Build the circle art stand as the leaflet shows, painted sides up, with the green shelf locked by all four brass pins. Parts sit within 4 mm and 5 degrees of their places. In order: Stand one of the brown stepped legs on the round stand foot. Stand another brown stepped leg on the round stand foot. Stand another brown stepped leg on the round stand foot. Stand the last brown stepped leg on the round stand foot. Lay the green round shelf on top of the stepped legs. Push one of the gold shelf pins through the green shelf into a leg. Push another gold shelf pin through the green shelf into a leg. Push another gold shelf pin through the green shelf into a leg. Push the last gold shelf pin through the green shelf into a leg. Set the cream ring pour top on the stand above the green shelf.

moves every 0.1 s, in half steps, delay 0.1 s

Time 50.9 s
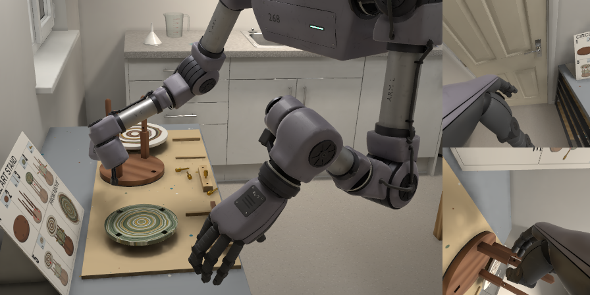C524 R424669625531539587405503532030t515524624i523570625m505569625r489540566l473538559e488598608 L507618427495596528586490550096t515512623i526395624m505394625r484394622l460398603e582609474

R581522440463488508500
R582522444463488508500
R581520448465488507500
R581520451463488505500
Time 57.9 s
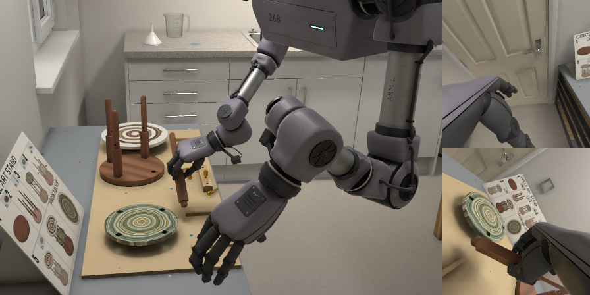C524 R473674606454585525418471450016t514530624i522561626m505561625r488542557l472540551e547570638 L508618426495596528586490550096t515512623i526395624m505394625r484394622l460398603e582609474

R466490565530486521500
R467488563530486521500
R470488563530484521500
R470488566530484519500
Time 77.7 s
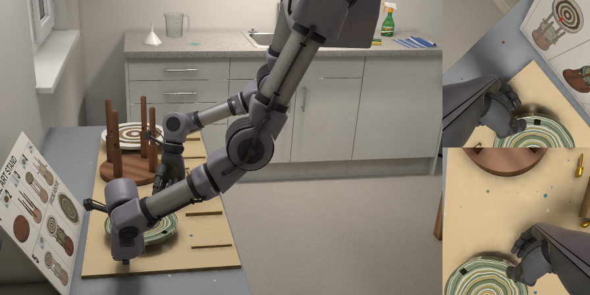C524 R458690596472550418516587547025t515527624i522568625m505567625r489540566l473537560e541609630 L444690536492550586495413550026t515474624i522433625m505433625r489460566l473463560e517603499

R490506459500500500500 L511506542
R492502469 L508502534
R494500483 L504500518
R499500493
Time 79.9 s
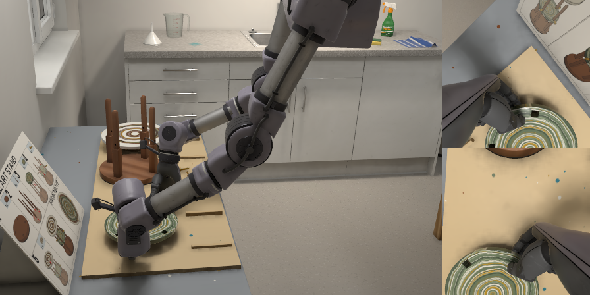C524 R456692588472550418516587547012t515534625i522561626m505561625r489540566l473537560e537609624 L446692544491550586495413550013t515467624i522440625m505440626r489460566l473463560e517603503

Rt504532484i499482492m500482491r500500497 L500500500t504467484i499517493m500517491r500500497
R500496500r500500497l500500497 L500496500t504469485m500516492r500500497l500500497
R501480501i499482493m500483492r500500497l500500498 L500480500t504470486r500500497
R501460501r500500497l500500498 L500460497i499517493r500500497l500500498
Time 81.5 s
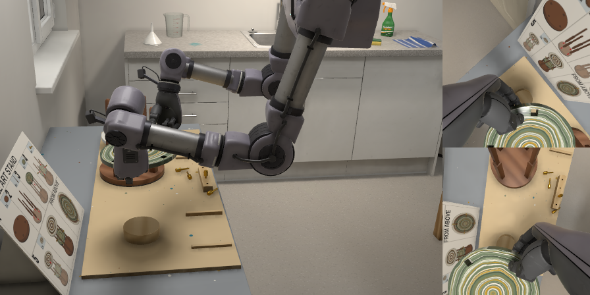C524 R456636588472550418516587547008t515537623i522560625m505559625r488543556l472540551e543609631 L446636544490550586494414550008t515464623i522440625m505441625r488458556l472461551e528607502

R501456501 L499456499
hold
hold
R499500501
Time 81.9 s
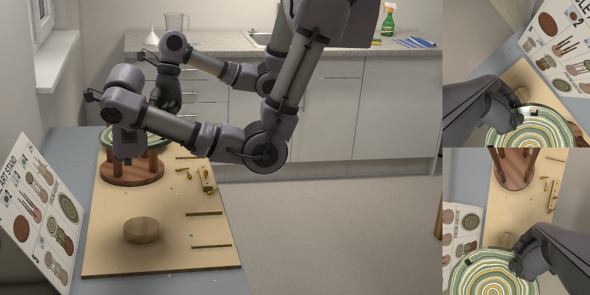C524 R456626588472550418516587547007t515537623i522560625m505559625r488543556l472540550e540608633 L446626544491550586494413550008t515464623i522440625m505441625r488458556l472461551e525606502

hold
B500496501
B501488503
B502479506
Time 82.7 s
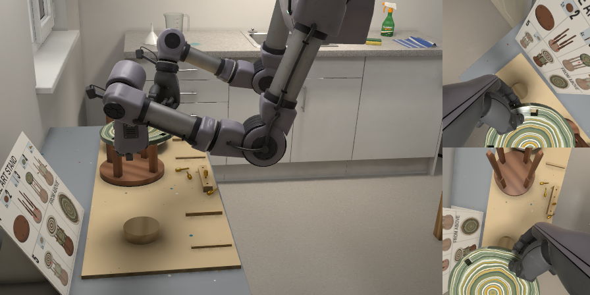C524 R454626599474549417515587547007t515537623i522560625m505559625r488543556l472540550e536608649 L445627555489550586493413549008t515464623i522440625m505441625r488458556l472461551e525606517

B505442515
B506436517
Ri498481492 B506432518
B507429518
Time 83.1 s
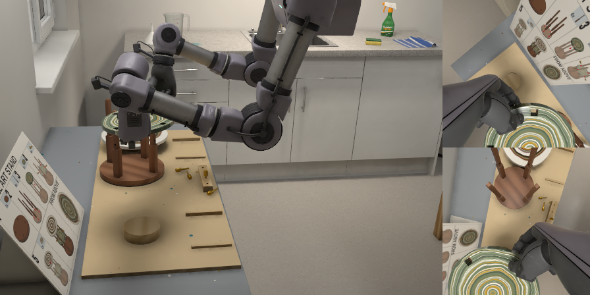C524 R450626619478550416513587548007t515537623i522560625m505559625r488543556l472540550e529608673 L443627575485550585491413549008t515464623i522440625m505441625r488458556l472461551e525606541

B507427519
B507427519
B507428519
B507429518
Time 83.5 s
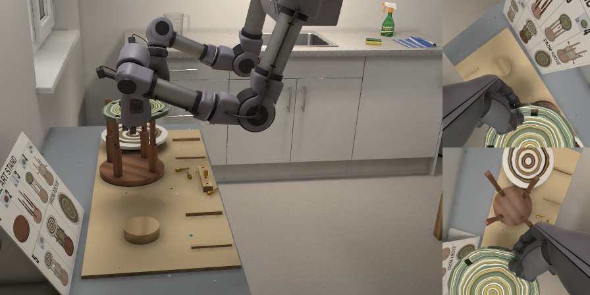C524 R445626640482550415511587548007t515537623i522560625m505559625r488543556l472540550e522608695 L439627596481550585489413548008t515464623i522440625m505441625r488458556l472461551e523606563

B507431518
L500498500 B506435517
B505439516
B505444515
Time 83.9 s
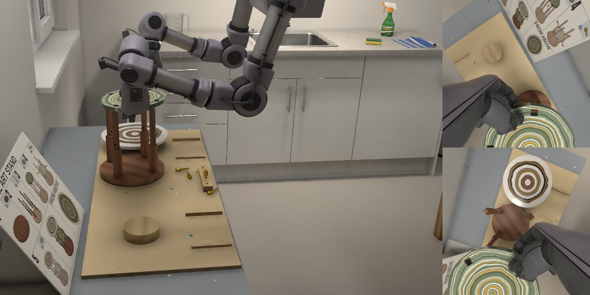C524 R437626663487550414508587549007t515537623i522560625m505559625r488543556l472540550e512608721 L435626618476550583486413548008t515464623i522440625m505441625r488458556l472461551e520606589

B504452513
B504459511
B503468508
B502476506
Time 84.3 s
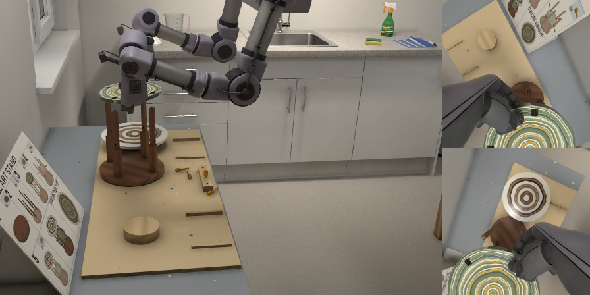C524 R432626679490550414506587549007t515537623i522560625m505559625r488543556l472540550e504608740 L431626634473550582484413547008t515464623i522440625m505441625r488458556l472461551e517606609

B501484504
Lt504471486i499518492r500499500l500499500
hold
hold
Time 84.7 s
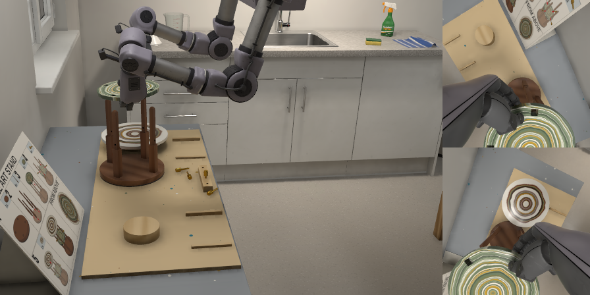C524 R429626685491550414506587549007t515537623i522560625m505559625r488543556l472540550e501608747 L429626640472550582484413547008t515464623i522440625m505441625r488458556l472461551e516606616

hold
hold
hold
R500514506500500506500 L500514506500500506500
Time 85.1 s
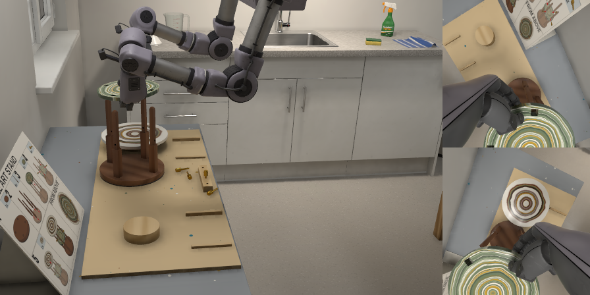C524 R430626684491549414506587549007t515537623i522560625m505559625r488543556l472540550e501608746 L429626640472550582484413547008t515464623i522440625m505441625r488457556l472460551e516606615

R503528511500500508500 L500528511500500508500
R506536514500502508500 L504536513500502508500
R501534510501502507500 L501534510499502507500
R500530503 L499530504499500504500
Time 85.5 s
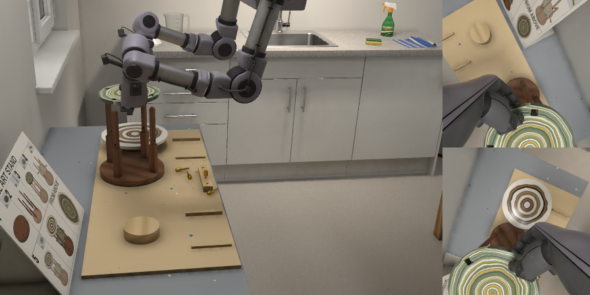C524 R430631686488549413502587549007t516537623i522560625m505559625r488543556l472540550e505608749 L429631641470548583488412547008t515464623i522440625m505441625r488457556l472460551e519607617

R501526501 L501526501
R500518500 L500516500
R500512500 L500512500
R497508500t503528487i498480491 L499508499
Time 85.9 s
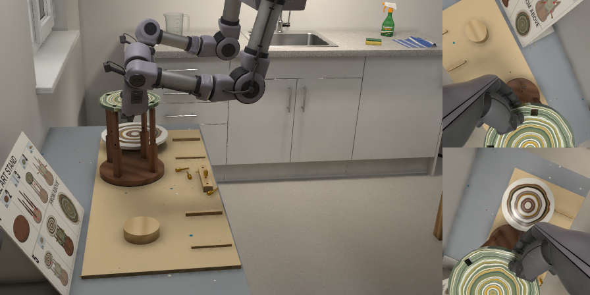C524 R430636687488549414501587549007t516537623i522560625m505559625r488543556l472540550e508608749 L429637642469548582489412547008t516463623i522440625m505441625r488457556l472460551e521608618

R500508500 L500508500
R500508500 L500508500
R500508500 L500508500
R500508500 L500508500
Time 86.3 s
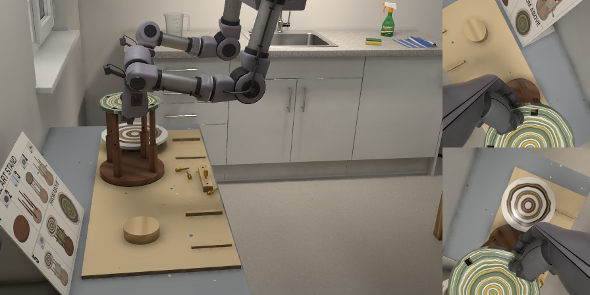C524 R430638687487549414501587549007t515536623i522559625m505559625r488543556l472540550e508608749 L429638642470548582490412547008t516463623i522440625m505441625r488457556l472460551e522608618

R500510500 L500508500
R500510500501500501500 L500510500
R500508500 L500510500
R500508500 L500508500
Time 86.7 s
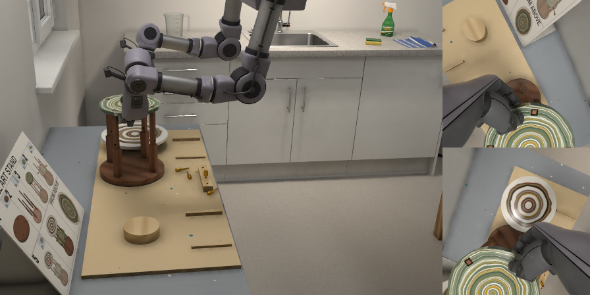C524 R430640687487549414500587549007t515536623i522559625m505559625r488543556l472540550e509608749 L429640642469548582490412547008t516463623i522440625m505441625r488457556l472460551e522608618

R500508500 L500508500
R500506500
L500502500t504472487
hold
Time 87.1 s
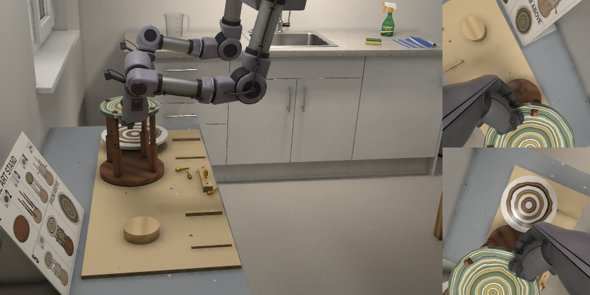C524 R430642687487549414500587549007t515536623i522559625m505559625r488543556l472540550e509609749 L429642642469548582490412547008t516463623i522440625m505441625r488457556l472460551e522608619

hold
R500514500 L500514500
R499532499 L500532500
R501546499 L500546500
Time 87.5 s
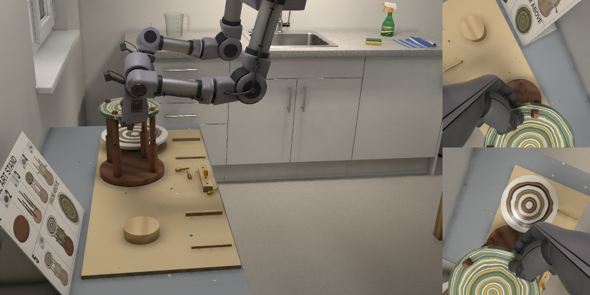C524 R430644687487549414500587549007t515536623i522559625m505559625r488543556l472540550e510609749 L429644642470548582490412547008t516464623i522440625m505441625r488457556l472460551e522608619

R500550500 L500550500
R500556500 L500556500
R499556499 L500556500
R499556499 L500556500
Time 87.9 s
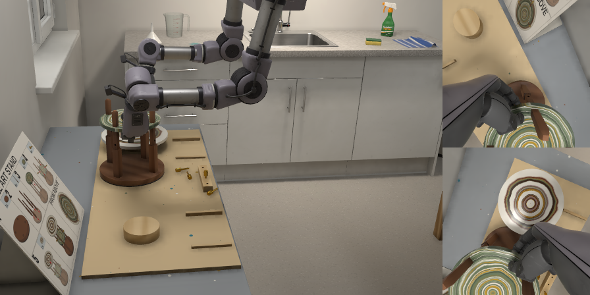C524 R430655687487549414500587549007t515536623i522559625m505559625r488543556l472540550e511609747 L429655642470548583490412547008t516464623i522440625m505441625r488457556l472460551e523608619

R500552500 L500552500
R500548500 L500548500
R501542499 L500542500
R499530499 L500530500
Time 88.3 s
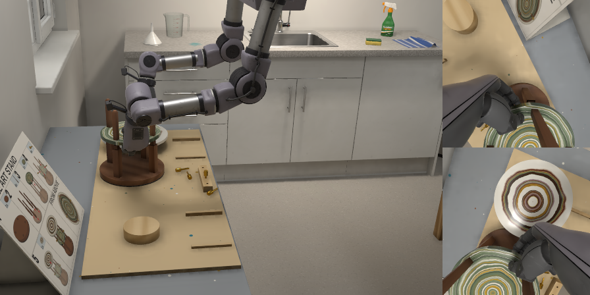C524 R430666686487549414500587549007t515536623i522559625m505559625r488543556l472540550e511609745 L429666642470547583490412547008t516464623i522440625m505441625r488457556l472460551e522608619

R500522500 L499522501
R500512500 L499512501
hold
hold
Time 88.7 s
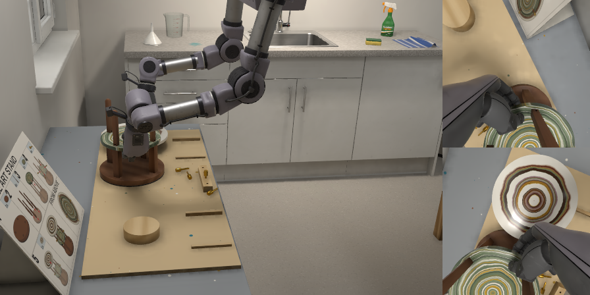C524 R430669686487549414500587549007t515536623i522559625m505559625r488543556l472540550e511609744 L429670642469547583490412547008t516464623i522441625m505441625r488457556l472460551e521608619

Lt502478491i499514494m500512494
Lt500492498i500505499m500504499
Lt500501500i500499500m500499500
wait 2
Lt500500499i500499500m500499500
Lt500502500i500497500m500497500
Lt500507501i501493500m500493500r500501503l500501502
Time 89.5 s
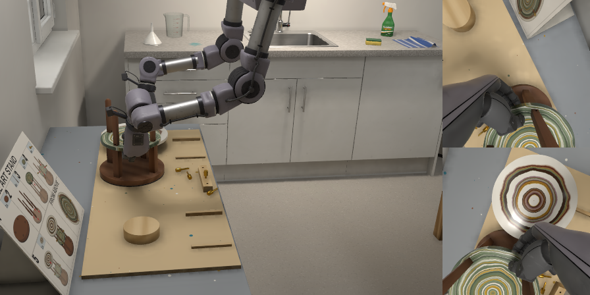C524 R430669686487549414500587549007t515536623i522559625m505559625r488543556l472540550e511609744 L429670642469548582490412547013t516466623i522438625m505439625r488457556l472460551e522608619

Lt500509501i501495500m500495500r500502506l501502505
Lt499506501m500497500r500502507l501502506
L500500497r500501505l500501505
L500500477r500501504l500500503
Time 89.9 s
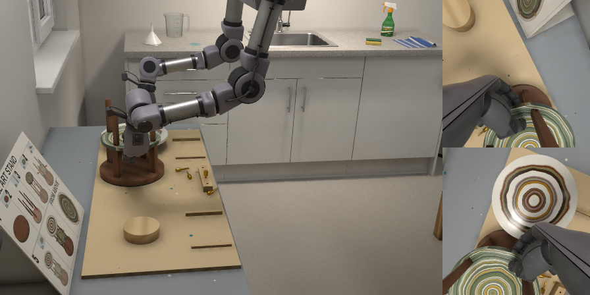C524 R430669686487549414500587549007t515536623i522559625m505559625r488543556l472540550e511609744 L429670642469548582489412547026t515474624i522432625m505433625r489459562l473462556e522608619

L500498455503500500500t500499500l500500502
L499494442
Rm500484492 L499490445500500500500
L499492465
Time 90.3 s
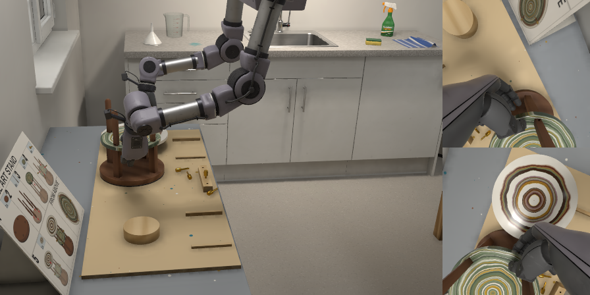C524 R430669686487549414500587549007t515536623i522559625m505559625r488543556l472540550e511609744 L429669635469547583489412546026t515474624i522432625m505433625r489460566l473462559e521607613

L500496486
hold
hold
hold
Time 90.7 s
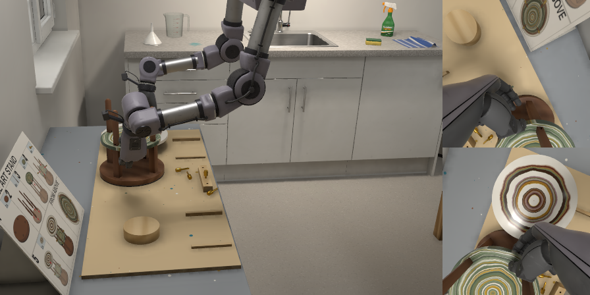C524 R430669686487549414500587549007t515536623i522559625m505559625r488543556l472540550e511609744 L429668630469547583490412547026t515474624i522432625m505433625r489460566l473462559e521607610

Lt500504501i501495502m500503498
Lt500516502i502483503m500516486
Lt500529501i503471501m500521470
Lt500532498i503471498m500517459
Lt500523496i502481496m500507467
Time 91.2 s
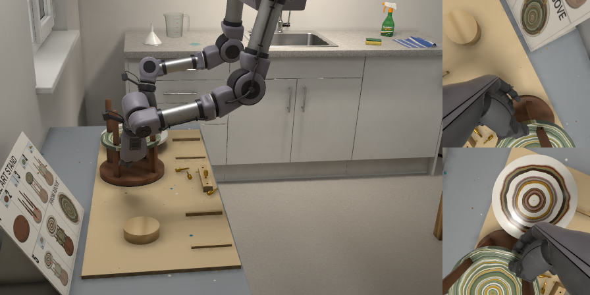C524 R430669686487549414500587549007t515536623i522559625m505559625r488543556l472540550e511609744 L429668630469547583490412547050t515496627i525408628m505453601r489460566l473462559e521607610

Lm500502484
Lm500501494
Lm500500497
hold
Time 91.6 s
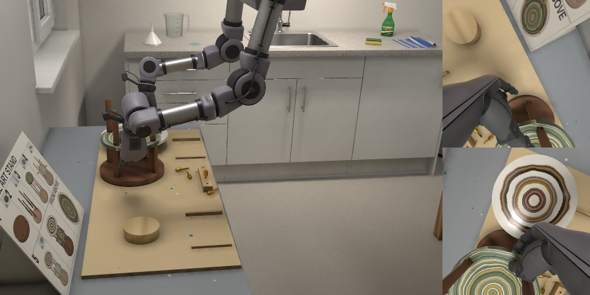C524 R430669686487549414500587549007t515536623i522559625m505559625r488543556l472540550e511609744 L429668630469547583489412547069t515512623i525399626m505457577r489460566l473462559e521607610

R499502499500500500500t501517494i499487495m500490496 Lt500492502i500501500
Rt500503499i500498499m500498499 Lt500488502i499504500
Rt500500499i500501500m500501500 Lt500487501i499507499
Rt500500499 Lt500488497i499505499
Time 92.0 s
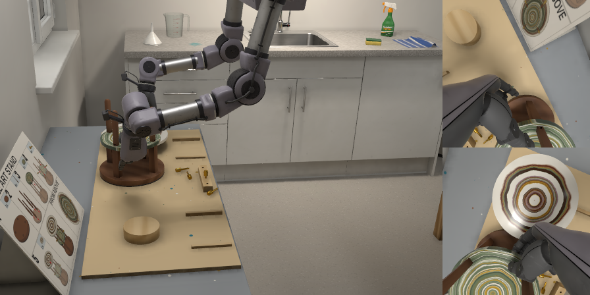C524 R430670686487548413500587549010t515534624i522560625m505559625r488543556l472540550e511609744 L429668630469547583490412547058t515503625i525405627m505456575r489460566l473462559e521607610

Ri500501500m500501500 Lt501490492i500504498
Rt501500500i500501500m500501500 Lt501490488i500505496
Rt500497500i500504500m500504500 Lt500491487i499507492
Rt500492501i501506500m500507500r500498504l500499504 Lt500491491i500509489
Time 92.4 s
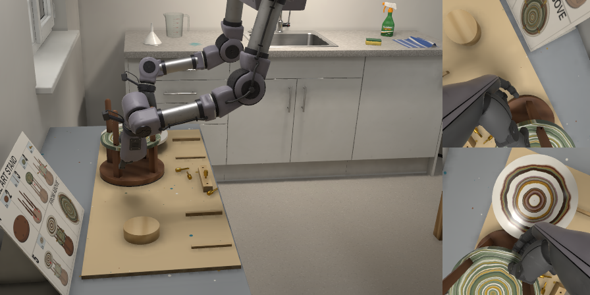C524 R430670686487549414500587549014t516533623i522563626m505562625r488543556l472540550e511609744 L429668630469547583490412547036t516487613i524414622m505456575r489460566l473462559e521607610

Rt500491501r500497506l501498505 Lt500490496i500509488
Rt500495501m500503500r500498508l501498506 Lt500490499i500509492
Rt500499500l500499505 Lt500494500i499509496
Rr500500504 Li499510499
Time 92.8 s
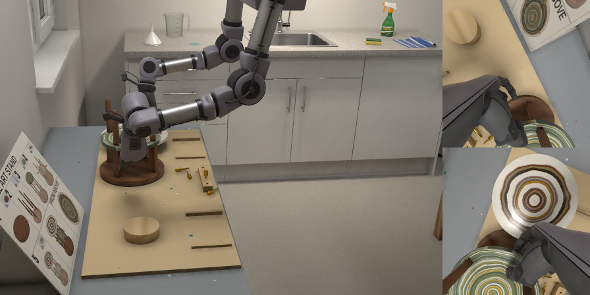C524 R430670686487549414500587549027t515525624i522568626m505567625r489540564l473538557e511609744 L429668630469547583490412547019t516476609i523426610m505456575r489460566l473462559e521607610

Rl500500502 Li500506500
Li500505500
Li500503500
Lt500498500
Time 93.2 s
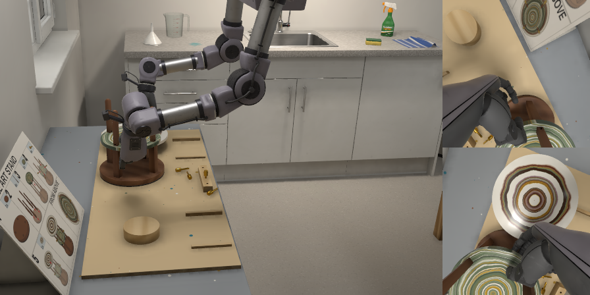C524 R430670686487549414500587549026t516526624i522568626m505567625r489540566l473538559e511609744 L429668630469547583490412547015t516475609i523434610m505456575r489460566l473462559e521607610

Lt500497500
Lt500498499i500504499m500500499
R501498504 L504502499501498499500t500501500i500501500
R500498511 L513504496503490492500t500499500i500499500
R501498518 L525506492506482486500i500498500
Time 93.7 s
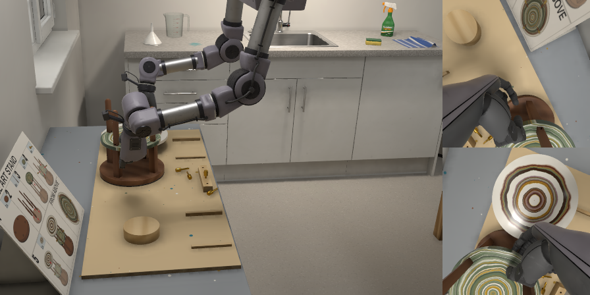C524 R430670686487549414500587549026t516526624i522568626m505567625r489540566l473538559e511609744 L429668630469547583489412546011t516473608i522437609m505456574r489460566l473462559e521607610

R501500524497500500500 L537510489506476480500m500500501
R501500527 L544512488509474477500
R501500530 L544512488509472477500
R501496533 L542512486507472476500
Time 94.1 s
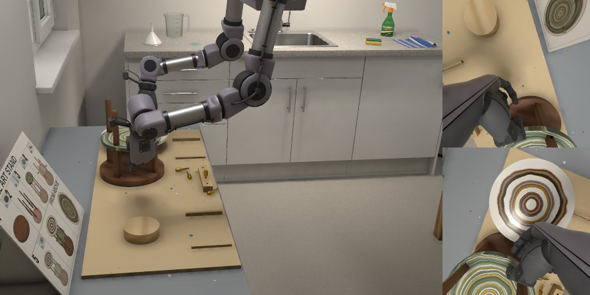C524 R430669691487548413500588548026t516526624i522568626m505567625r489540566l473538559e511609749 L436670628463548579471413539011t516472609i523435610m505456574r489460566l473462559e526607609

R501492535 L545510486509472475500
R497486534501498501500 L545508489509472475500
R494478528504496504500 L544510488507472476500
R494470520506494506500 L545510489507472476500
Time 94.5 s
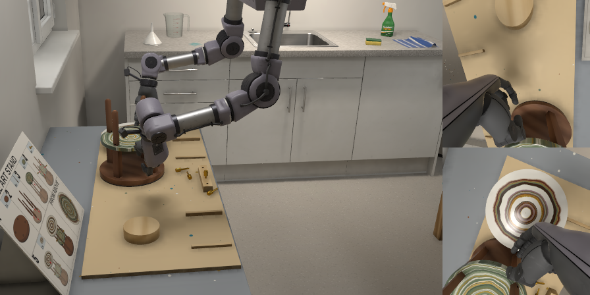C524 R430668698487548413500587548026t516526624i522568626m505567625r489540566l473538559e512607755 L445672625455551573449418526011t516472609i523435610m505456575r489460566l473462559e532608606

R493464513504492507500 L544510488507472476500
R493460507503490506500 L547510488506470475500
R491460506504492507500 L544508488506472475500
R490460504506492509500 L545508489506472475500
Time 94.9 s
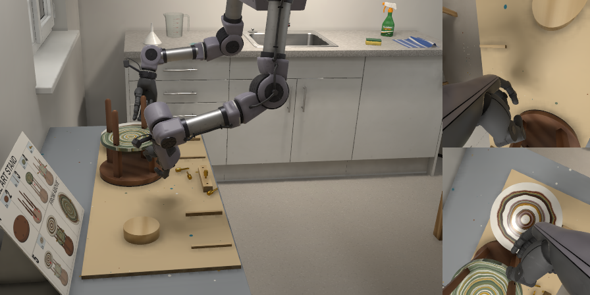C524 R429660701490551414493586551026t516526624i522568626m505567625r489540566l473538559e511606760 L455675621450557565430429508011t516472609i523435610m505456575r489460566l473462559e539608604

R492460503506490509500 L547508488506472475500
R492460503506490509500 L545508489506472475500
R492458503506492509500 L544506490506472475500
R493460501506492509500 L544506490504472476500
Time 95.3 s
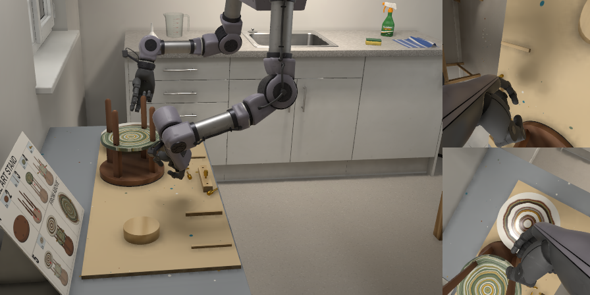C524 R427653702492553416485583554026t516526624i522568626m505567625r489540566l473538559e510605762 L463676619448563558419442492011t516472609i523435610m505456575r489460566l473462559e543607602

R494460500506492509500 L545508489504472476500
R493460501506492509500 L545508489506470475500
R493460501506492509500 L545506489506470475500
R494460500506490509500 L544504490504472476500
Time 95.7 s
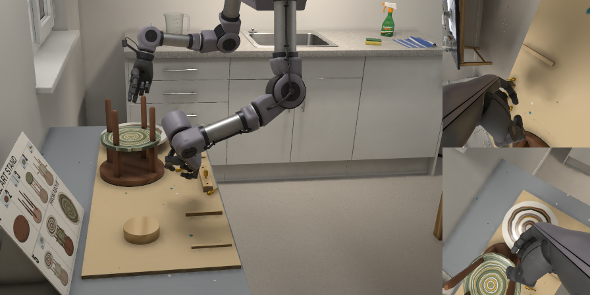C524 R426644703493557418477579557026t516526624i522568626m505567625r489540566l473538559e508604764 L473678616449571549414458472011t516472609i523435610m505456575r489460566l473462559e548606599

R494460500506490509500 L545506492504472476500
R493460499506492509500 L542506489504472476500
R494460500506492509500 L544504490506472475500
R494460500504492510500 L544504490504472473500
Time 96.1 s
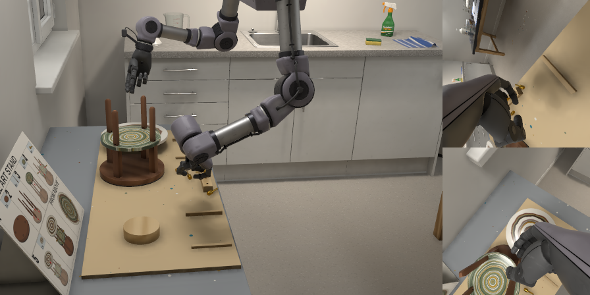C524 R425636703495560420468575558026t516526624i522568626m505567625r489540566l473538559e505603765 L482679614453578541416474453011t516472609i523435610m505456575r489460566l473462559e553605597

R496462499504492510500 L544504490504472473500
R496464499506494509500 L544504490503472475500
R496466499506494509500 L544504490503472475500
R497468500504494507500 L544504490503472475500
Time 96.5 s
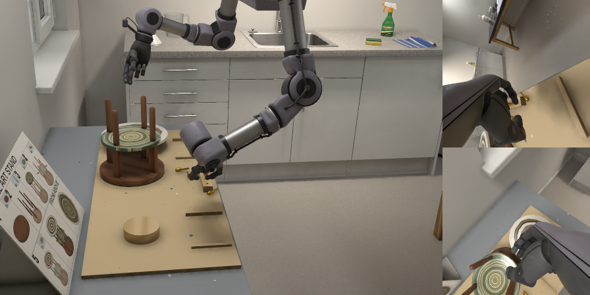C524 R423627703495563422460570559026t516526624i522568626m505567625r489540566l473538559e502602767 L493681611462586533425493434011t516472609i523435610m505456575r489460566l473462559e560602594

R497472500504494507500 L541504490504472476500
R497474500504494507500 L538504490503474477500
R497476500503496506500 L531504492503478480500
R499482499501496504500 L523502494501484484500
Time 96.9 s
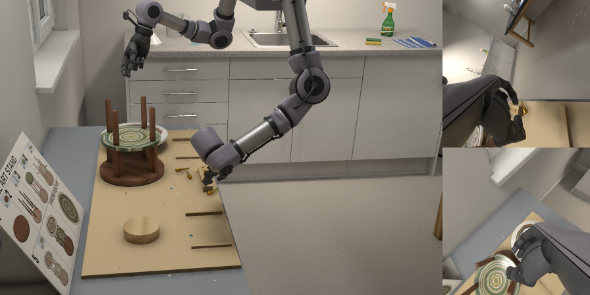C524 R423622703495565424454566560026t516526624i522568626m505567625r489540566l473538559e501602767 L500681609470591529438505422011t516472609i523435610m505456575r489460566l473462559e563601592

R499490499 L511500497
hold
hold
hold
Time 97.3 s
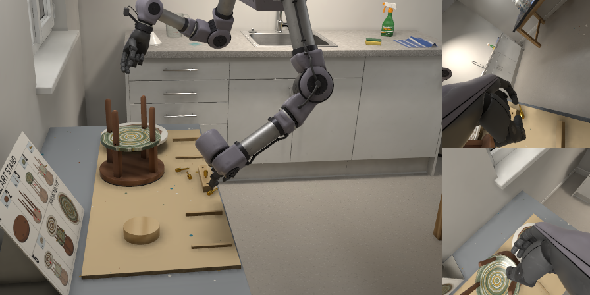C524 R423619703495565424452565559026t516526624i522568626m505567625r489540566l473538559e500601768 L504682608475593528444509418011t516472609i523435610m505456575r489460566l473462559e564600591

B500498499
B500488496
B499473492
B499456488
B498446485
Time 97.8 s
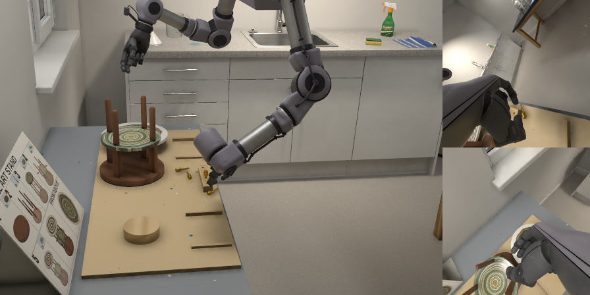C524 R422619711494565424453565560026t516526624i522568626m505567625r489540566l473538559e500601778 L501682615475593528443509419011t516472609i523435609m505456575r489460566l473462559e561600601

B498443484
B498446484
B498453486
B499466490
